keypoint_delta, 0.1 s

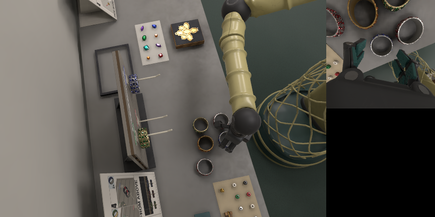R 227 1001 227, 0 100 0, 55 0 83, 81. Base. Camera 1063, -4 94 34, 100 4 0

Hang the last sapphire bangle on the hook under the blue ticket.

R501506500500500500500500500 B500500500
